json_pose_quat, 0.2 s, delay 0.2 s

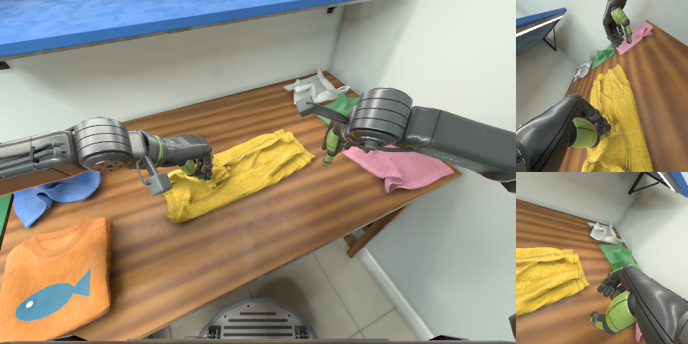R 457 -164 104, 4 10 -99, 96 -29 1, 37, tips 15 21 124, 21 73 126, 4 73 125, -13 73 122, -28 75 109. L 414 124 78, 10 -10 -99, -71 69 -14, 0, tips 16 -44 124, 22 -49 125, 3 -51 127, -13 -47 122, -28 -49 110. Base. Head 0 52. Camera 97 0 487, 62 0 -78, 0 -100 0
{"right": {"position": [0.457, -0.164, 0.104], "rotation": [0.029, -0.801, -0.596, -0.047], "gripper": 0.037, "thumb": [0.015, 0.021, 0.124], "index": [0.021, 0.073, 0.126], "middle": [0.004, 0.073, 0.125], "ring": [-0.013, 0.073, 0.122], "little": [-0.028, 0.075, 0.109]}, "left": {"position": [0.414, 0.124, 0.078], "rotation": [0.025, -0.388, 0.919, -0.064], "gripper": 0.000, "thumb": [0.016, -0.044, 0.124], "index": [0.022, -0.049, 0.125], "middle": [0.003, -0.051, 0.127], "ring": [-0.013, -0.047, 0.122], "little": [-0.028, -0.049, 0.110]}, "base": [0.000, 0.000, 0.000], "head": [-0.001, 0.899]}

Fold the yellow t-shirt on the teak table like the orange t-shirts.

{"right": {"gripper": 0.036, "ring": [-0.012, 0.072, 0.122]}, "left": {"position": [0.416, 0.127, 0.088], "rotation": [0.032, -0.398, 0.913, -0.081], "thumb": [0.021, -0.083, 0.101], "index": [0.018, -0.026, 0.113], "middle": [0.005, -0.035, 0.118], "ring": [-0.013, -0.048, 0.122]}, "base": [0.000, 0.000, -0.001], "head": [0.001, 0.899]}
